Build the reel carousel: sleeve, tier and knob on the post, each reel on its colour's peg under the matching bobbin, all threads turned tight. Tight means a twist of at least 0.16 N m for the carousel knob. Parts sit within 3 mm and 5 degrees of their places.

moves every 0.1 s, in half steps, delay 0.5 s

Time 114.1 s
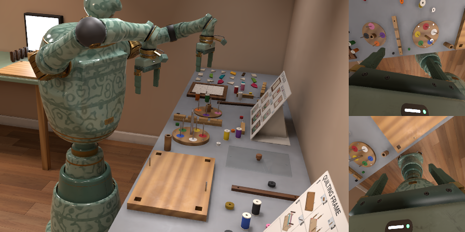C523 R484620590500600500447500415110e443557531 L549620683501600500447500415110e507589739

hold
B500501500
B499504500
B498509499
L501500503 B497514499
L501500503 B496518499
B496521499
R497498501 B495525499
B494530498
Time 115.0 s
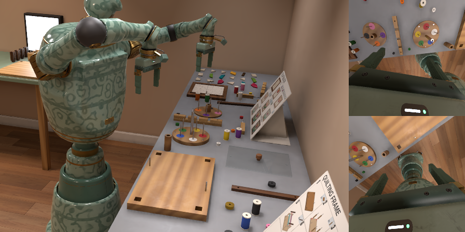C523 R485621592500600500447500415110e443557533 L549620685501600500447500415110e508589740

B493533498
B492536498
B492539497
B492541497
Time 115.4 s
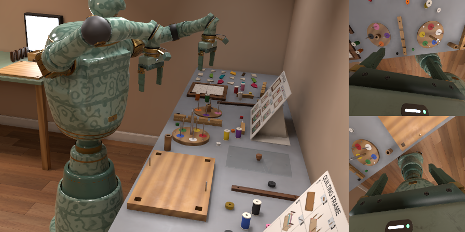C523 R488621600500600500447500415110e446557542 L553620693501600500447500415110e511589749

B491543498
B491545498
B491546497
B490547497
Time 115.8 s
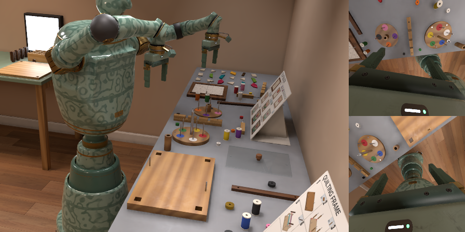C523 R493620615500600500446500416110e451557557 L559620708501600500446500416110e518589763

B490547497
B490547497
B491547497
B491546497
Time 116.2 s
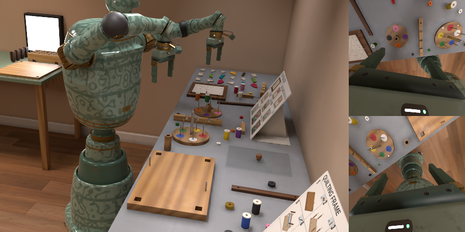C523 R500620634500600500446500416110e457557575 L566620725501600500445500416110e526589781

B491544498
B491542498
B491540498
B492538498
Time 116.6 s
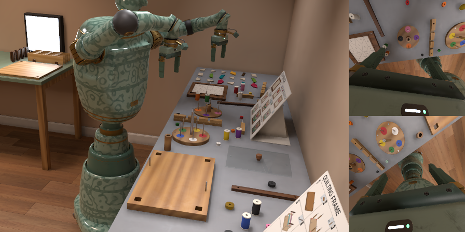C523 R508620653500600500445500416110e464557595 L574620744501600500445500417110e535589800

B493535498
B494531498
B494528498
B495524498
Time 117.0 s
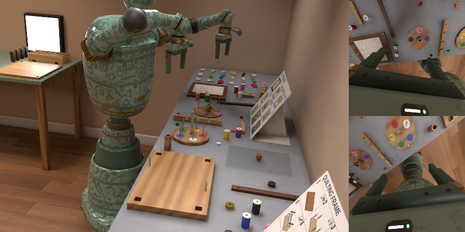C523 R514620670500600500445500417110e471557612 L582620761501600500444500417110e542589817

B496520499
B497516499
B498512499
B498507500
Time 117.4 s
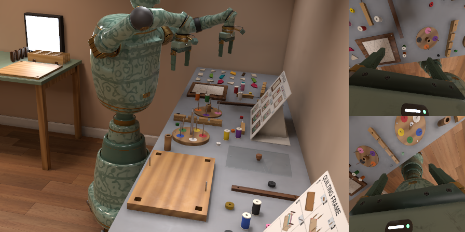C523 R520620683500600500444500417110e476557626 L588621773501600500444500417110e548589830

hold
hold
hold
hold
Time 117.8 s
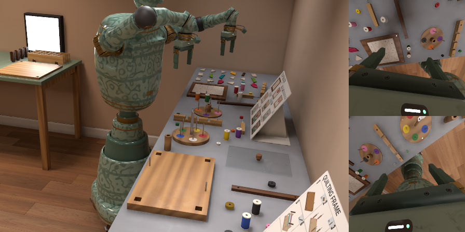C523 R523620690500600500444500417110e478557632 L591621780501600500443500418110e552589837

hold
hold
hold
hold
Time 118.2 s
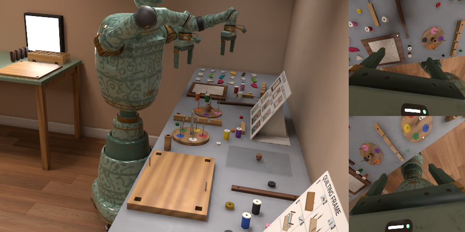C523 R523620690500600500444500417110e478557633 L591620780501600500443500418110e552589838

hold
R495516479500496500490 L483518503500504500486
R489532456500490500474 L465540505500510500463
R484546438500486500500 L452558506500514500500
R484556425500484500483 L447570507500516500476
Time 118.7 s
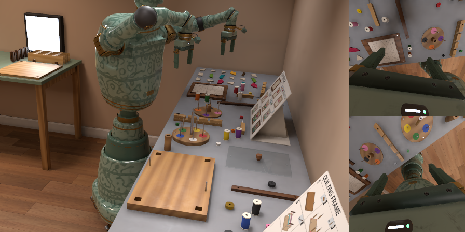C523 R523620690500600500444500417110e478557633 L591620780501600500443500418110e552589837

R483562420500482500500 L448580508500518500500
R481562419500482500483 L454586507499520502493
R481562419497482501500 L461592504501520503500
R481562419497482501495 L468594504502518501500e473514518
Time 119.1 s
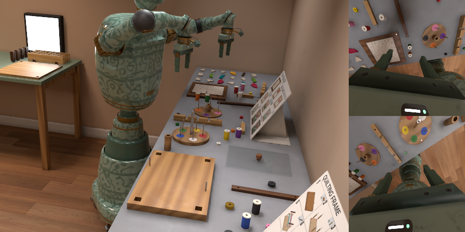C523 R521627682500600500449500414084e475562626 L585629781501600500438500422073e548595841

R481560419500482500500 L474594506500518500500e476502513
R482562417500482500500 L479594505500518500500e486496510
R481562419497484501500 L486590503498518499500e500488500
R481562419497484501500 L492584502500516500500e512484496
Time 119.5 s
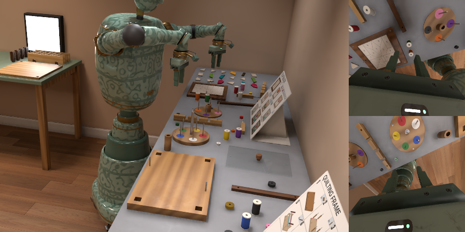C523 R517641664500600500462500408050e465576613 L575648783500600500427500431041e541605846

R484562418498482499500 L496566502500510500500e517484493
R483562420500482500500 L499546502498506499500e513490492
R481558421500482500500 L500524500498504499500
R484552428498484499500 L500508500
